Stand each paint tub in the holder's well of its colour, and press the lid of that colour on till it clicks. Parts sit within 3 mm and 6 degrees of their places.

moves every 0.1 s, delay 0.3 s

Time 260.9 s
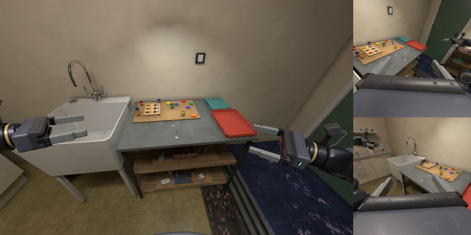C536 R565574323416510554554495584110e574544229 L426561326578521559562488422110e423543227 E497535

hold
R500498500 L500498499
R500493500e500493500 L500493499e500493500
R500486499e500486500 L500486500e500486500
R500481499e500481500 L500481500e500481500
R500476499e500480499 L500476500e500480500
R500474500e500480498 L500474499e500479500
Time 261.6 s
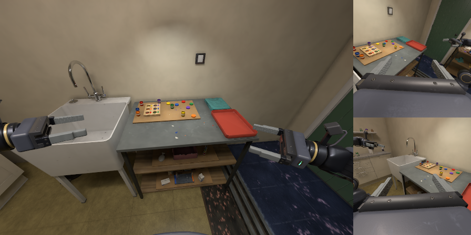C536 R565574323416510554554495584110e574544229 L426561326578521559562488422110e423543226 E497535

R500478500e500480499 L500477499e500480500
R500480500e500480500 L500480500e500480500
R500480500e500480500 L500480500e500480500
R500479499e500479500 L500479500e500479500
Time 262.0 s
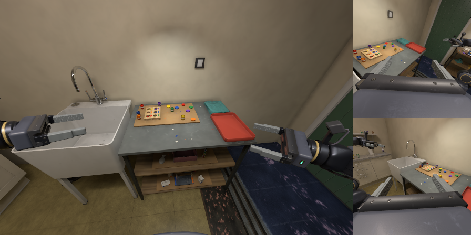C536 R565573323416510554554495584110e574544228 L426559326578521559561488422110e423543226 E497535

R500479499e500479500 L500479499e500479500
R500480500e500480500 L500480499e500480500
R500480500e500480501 L500481500e500480500
R500480500e500479500 L500480500e500479500
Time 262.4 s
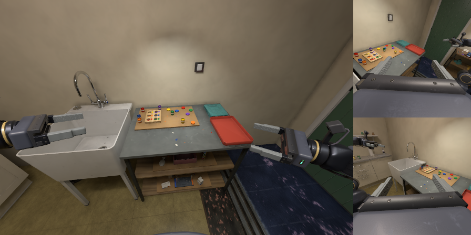C536 R565573323416510554554495584110e574544228 L425559326578521559562488422110e423543226 E497535

R500480499e500479500 L500480499e500480500
R500479499e500479500 L500479499e500479500
R500481499e500479501 L500481500e500479500
R500486500e500479503 L500486500e500479501
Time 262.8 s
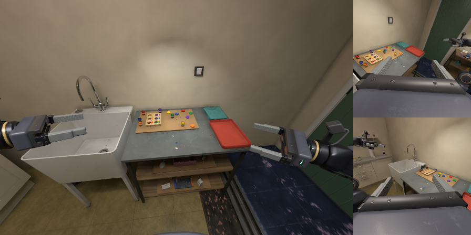C536 R565573323416510554554495584110e574544228 L425560326578521559562488422110e423543226 E497535

R500492500e500486502 L500492500e500487500
hold
hold
hold
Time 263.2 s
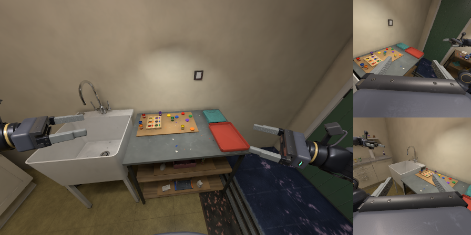C536 R565575323416510554554495584110e574544229 L425562326578521559562488422110e423543227 E497535

B504500494
B512499483
B522498470
L501500503 B530498459
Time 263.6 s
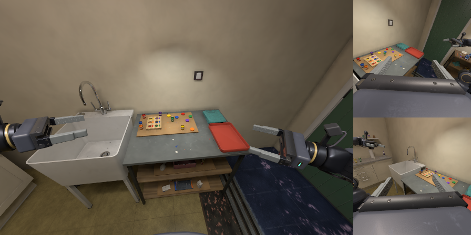C536 R565574323416510554554495584110e574544229 L425561326578521559562488422110e423543227 E497535

B538497448
B543496441
B547495433
B552494426
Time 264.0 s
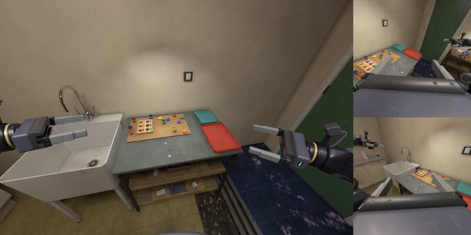C536 R565574323416510554554495584110e574544229 L426561326578521559562488422110e423543227 E497535

B554493424
B555493423
B554494424
B552494428
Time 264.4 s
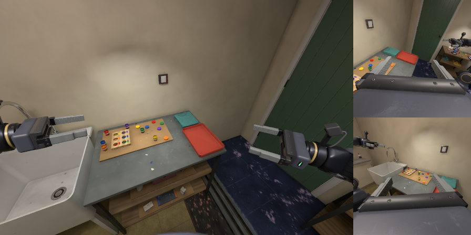C536 R565574323416510554554495584110e575544229 L426561326578521559561488422110e423543227 E497535

B549495432
B544495438
B537496448
B530497457
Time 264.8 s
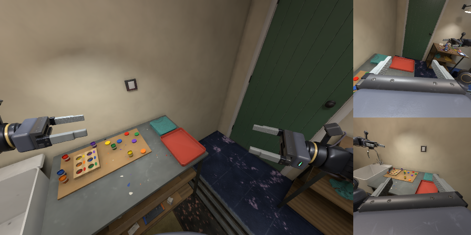C536 R565574323416510554554495584110e574544229 L426561326578521559561488422110e423543226 E497535

B522499469
B514499480
hold
hold
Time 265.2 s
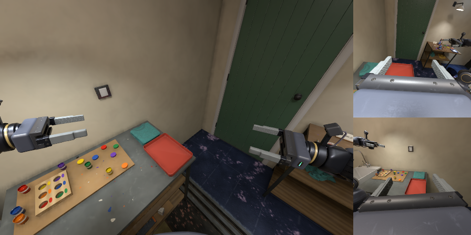C536 R565574323416510554554495584110e574544228 L426561325578521559561488422110e423543226 E497535

hold
hold
hold
hold
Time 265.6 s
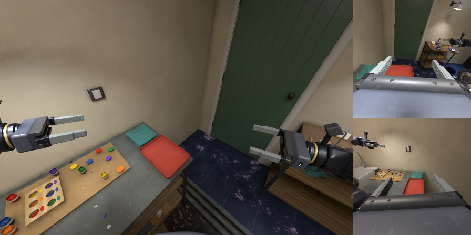C536 R565574323416510554554495584110e574544229 L426561326578521559562488422110e423543227 E497535

hold
E503500
E519502
E547506
E581510
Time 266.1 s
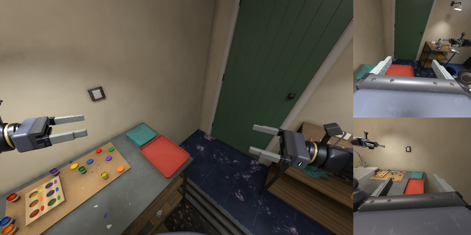C536 R565574323416510554554495584110e574544229 L426561326578521558561488422110e423543227 E497535

E611514
E633517
E641518
E632517
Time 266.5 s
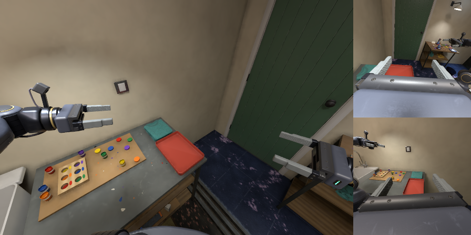C538 R589574301435510575575495566110e572543208 L456560343592521534537488408110e426543248 E514537

E612514
E580510
hold
hold
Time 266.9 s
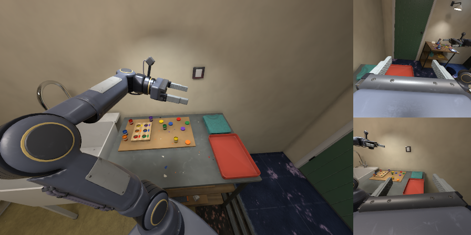C542 R614572240487510599599495514110e549542172 L526559348595521478481488403110e449541286 E547542

hold
hold
hold
hold
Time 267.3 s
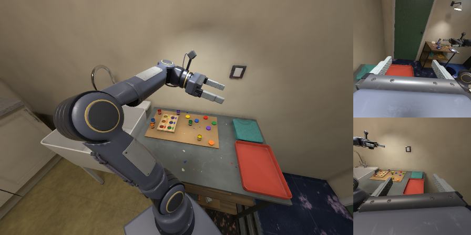C543 R615572223502510599600495498110e539541165 L544558343591521464466488407110e458541293 E556543

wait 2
L502500501
L506501502501499500500
L511503504502498499500
L515504505503497499500e508497502
L520506507504496499500e511496503
L524508510505496499500e511497506
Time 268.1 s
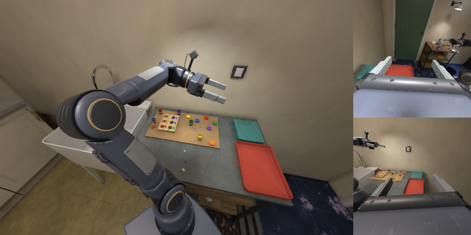C543 R615572223502510599600495498110e539541165 L546559344591521465467489406110e459540294 E556543

L527511512505495499500e512498509
L531514514505494499500e514497510
L532517515506493499500e514497511
L533519517506492500500e514499513
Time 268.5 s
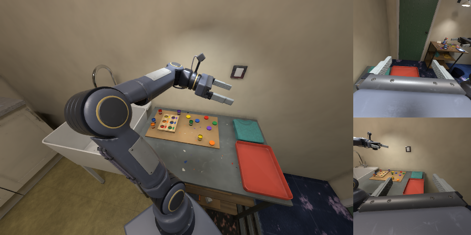C543 R615572223502510599600495498110e539541165 L555562347593521471472496404110e464539297 E556543

L533524518506491500500e515500516
L532528520506491501500
L530531521506490501500
L528534521505489502500
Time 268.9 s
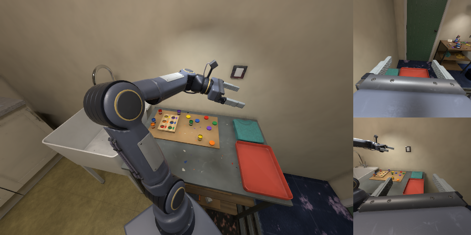C543 R615572223502510599600495498110e539541165 L570570354596523483482504402110e471538302 E556543

L523537520504489503500e509507524
L519540519504488505500e505509527
L514542521504487506500e501512528
L509540517503488507500e500513527
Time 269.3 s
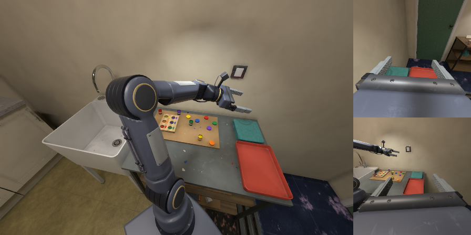C543 R615572223502510599600495498110e539541165 L583584363597526499496512401110e476540312 E556543

L503538514502489507500e496514526
L498537511501490508500e493516526
L493536509500490510500e489518525
L487533508499490511500e486519523
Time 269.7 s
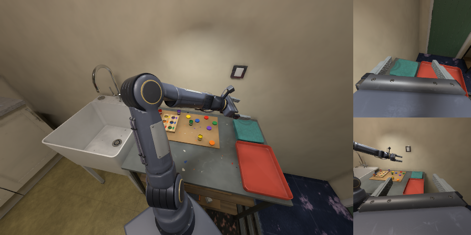C543 R615572223502510599600495498110e539541165 L589602371592534518512517402110e476546324 E556543

L481530509496488511500e484519519
L473531510492484511500e483519516
L467530510487481511500e483516511
L462527511485477510500e484513509
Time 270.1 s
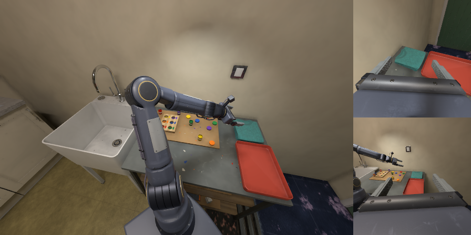C543 R615572223502510599600495498110e539541165 L585617375583547531525519405110e470554334 E556543

L460525508484476510500e486512507
L460522504485477509500e487510505
L461520501486478508500e488510503
L462516499488480508500e489509502
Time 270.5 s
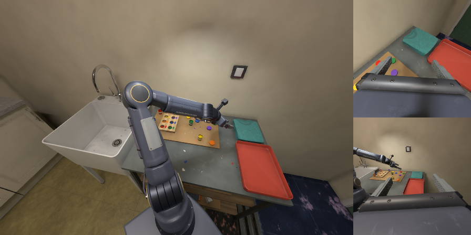C543 R615572223502510599600495498110e539541165 L570630380562566542550507414110e463560338 E556543

L465513497489482507500e489508502
L469510495491484506500e491506502
L473508494492487506500e493506502
L477506494494489505500e494505500
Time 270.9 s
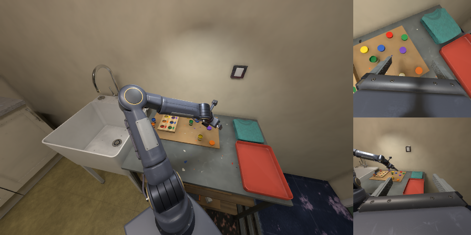C543 R615571223502510599600495498110e539541165 L554638380540581543574499433110e458564339 E556543

L481505495495491504500e495504500
L487503496497494503500e497503501
L491501498498496502500e498502501
Le500501500
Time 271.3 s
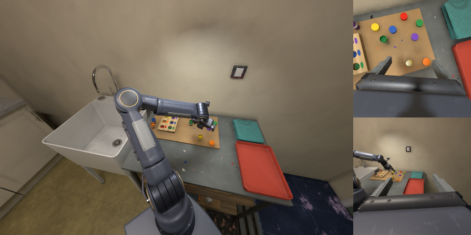C543 R615572223502510599600495498110e539541165 L543641378525588540586499449110e455566339 E556543

hold
L500499499500500501500
hold
L499500499500500500500
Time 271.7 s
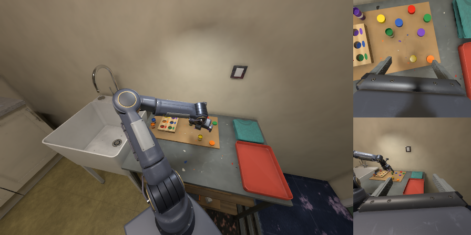C543 R615572223502510599600495498110e539541165 L539642378521590539588500453110e454567340 E556543

L501506500500500500460
L503517501500500500460
L505527503500501500460
L506532503500501500460e506521520
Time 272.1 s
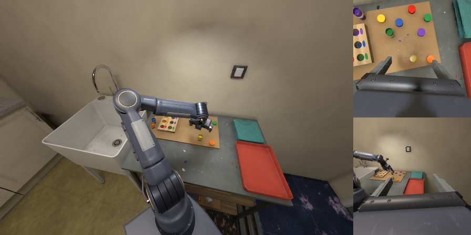C543 R615572223502510599600495498110e539541165 L539642378520590539588500453110e455567340 E556543

L506530502500501500460
L504522501500501500470
L502511500
hold
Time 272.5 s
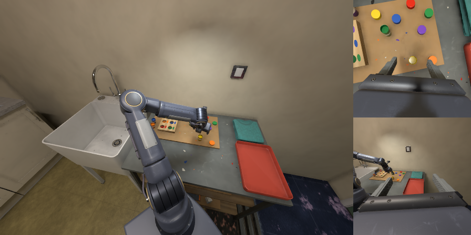C543 R615572222502510599600495498110e539541165 L542654379520590538588500453067e458574348 E556543

hold
L499500500
hold
L499505500
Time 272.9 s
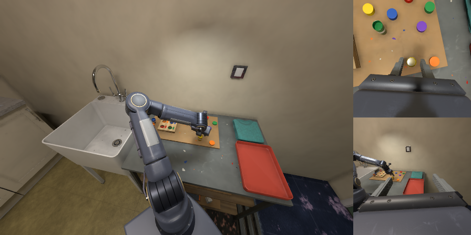C543 R615572223502510599600495498110e539541165 L543659379521590538588500452044e459576349 E556543

L499515500
L499520499
L500519499
L500514499
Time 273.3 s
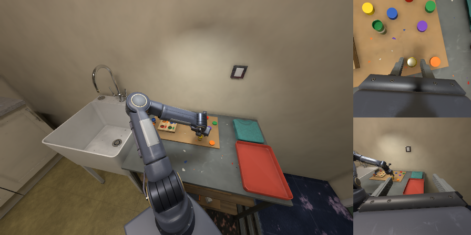C543 R615572223502510599600495498110e539541165 L543662380520590538588500452044e459578351 E556543

L500507500
L499503499500500500483
L499501499
hold
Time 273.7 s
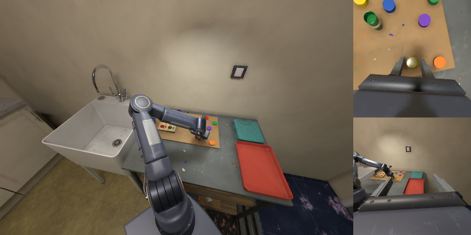C543 R615572223502510599600495498110e539541165 L543669379521590538588500452044e460582353 E556543

hold
hold
hold
hold
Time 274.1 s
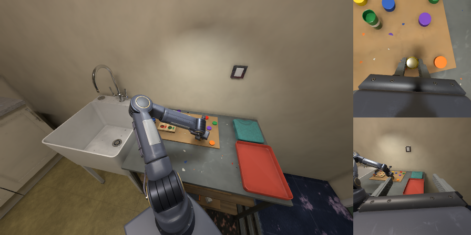C543 R615572223502510599600495498110e539541165 L542669379520590538588500452031e460582353 E556543

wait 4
L496486501e493494494
L490475506
L477474515500497500500
L466479524500494500500
L458487530500493499500e476492479
L456493531500493499500e476499483
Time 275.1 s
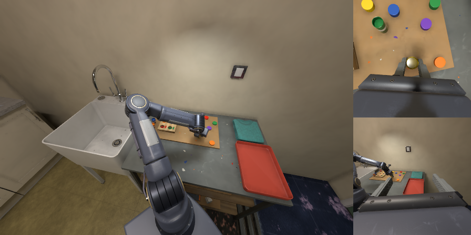C543 R615572223502510599600495498110e539541165 L538661383520590538588500453031e455577348 E556543

L454496532500491500500e480501486
L456497532500491501500e484502489
L456497532500491500500e486504491
L456497531501490500500e487505492
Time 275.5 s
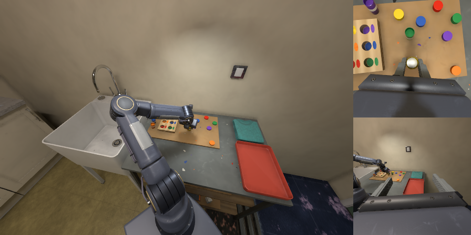C543 R615572223502510599600495498110e540541165 L519657396516590540593499464031e445575340 E556543

L455496531501490500500e488507494
L455496531500491501500
L456496531500492501500
L459497529501493500500
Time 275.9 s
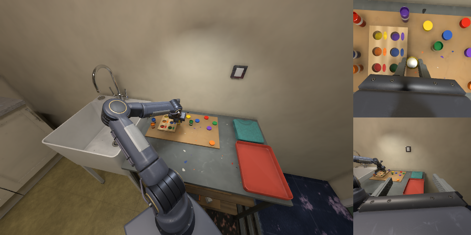C543 R615572223502510599600495498110e539541165 L500656411510590542597500478031e439577337 E556543

L467498523501495500500
L476498516500497500500
L486498510500498500500
L493498505
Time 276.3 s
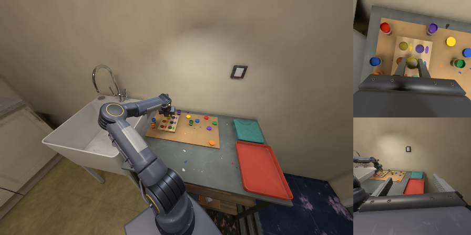C543 R615572222502510599600495498110e540541165 L483655423506590543599500488031e436581336 E556543

hold
hold
hold
L500499499
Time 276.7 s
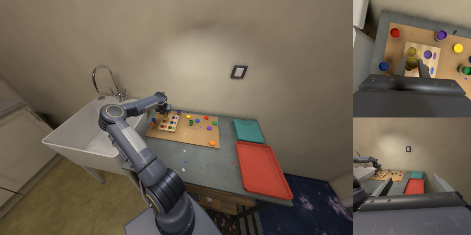C543 R615572223502510599600495498110e540541165 L478655426505590543599500489031e436582337 E556543

L500499501
L501501508
L501504516
L501508520
L502511518
L501513511e503515510
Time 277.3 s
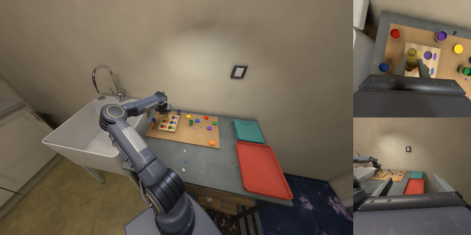C543 R615572223502510599600495498110e539541165 L479656429505590543599500489031e437585340 E556543

L500514505e500512506
L500514501e499509503
L500512499e499507502
L500511498
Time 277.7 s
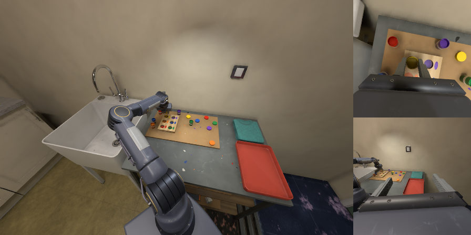C543 R615572222502510599600495498110e539541165 L479661436505590543599500489031e439591344 E556543

L500508499
hold
hold
L500499499
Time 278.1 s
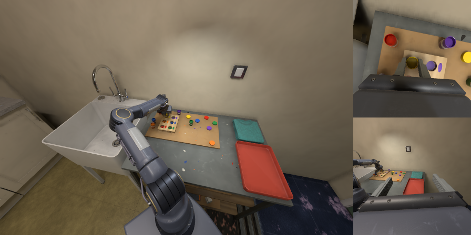C543 R615572222502510599600495498110e539541165 L479667436505590543599500489031e438594345 E556543

hold
L500499499500500500512
L500499499
hold
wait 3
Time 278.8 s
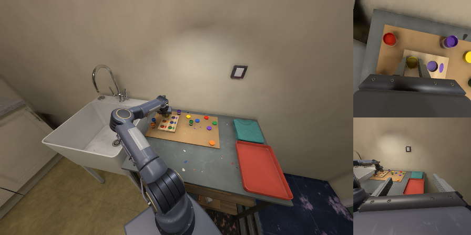C543 R615572222502510599600495498110e539541165 L479668436505590543599500489036e438594345 E556543

L500497499
L500485499
L498473501501499500500
L489470510501494500500
L480475520501488500503
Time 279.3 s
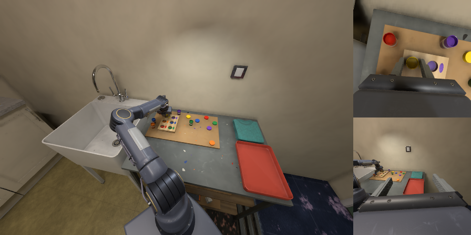C543 R615572222502510599600495498110e539541165 L479667436505590543599500489043e439593345 E556543

L474490528502486501500
L471503531503486501500
L476508525502489500500
L485505516501494500500
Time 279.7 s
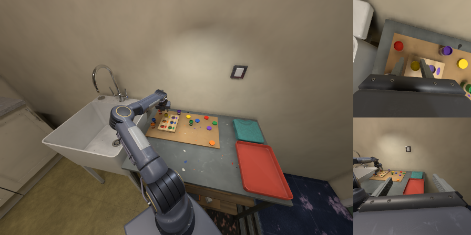C543 R615572223502510599600495498110e539541165 L473656442500590544600500501043e442591347 E556543

L493501506501497500500
L498499501
hold
hold
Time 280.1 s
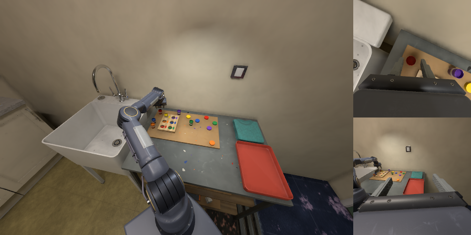C543 R615571222502510599600495498110e540541165 L465659451494589545599500514046e445596351 E556543

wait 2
L500509499
L501520499
L501522499
L500516499
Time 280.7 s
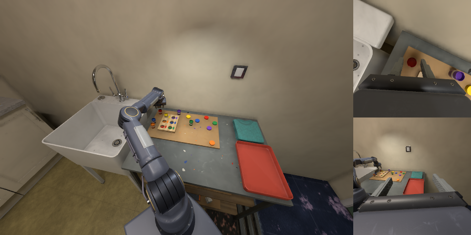C543 R615572222502510599600495498110e539541165 L464659452493588546599500515046e445596351 E556543

L500509499
L500505499500500500482
L500501499
L500500499
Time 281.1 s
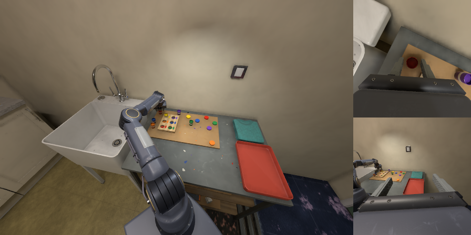C543 R615571222502510599600495498110e539541165 L464668452493589546599500515046e445600352 E556543

hold
hold
hold
hold
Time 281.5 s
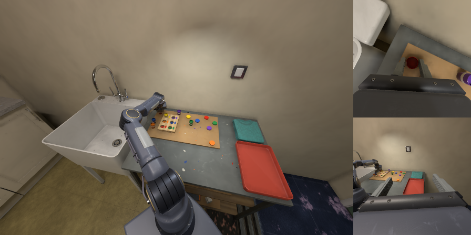C543 R615572222502510599600495498110e539541165 L465669452493589546599500515031e445600352 E556543

L500487498
L501475495e497489495
L503466485
L504466474
L507473463
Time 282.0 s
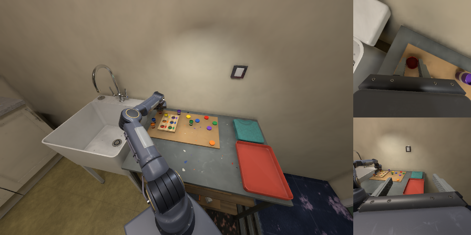C543 R615571222502510599600495498110e539541165 L465664451493589546599500515031e444598351 E556543

L508486455
L509495452500501500500
L509500450e490473471
L510502451
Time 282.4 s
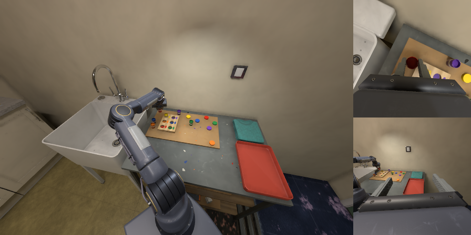C543 R615572223502510599600495498110e539541165 L467653437493588546599500515031e439584340 E556543

L509502450
L509502452
L509502456e503477476
L507502465
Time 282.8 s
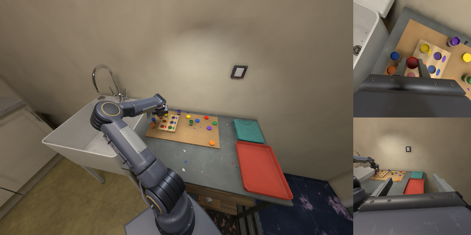C543 R615571223502510599600495498110e540541165 L471654415493588547599500514031e436571327 E556543

L504501476
L503500487
L501500493
L501499497
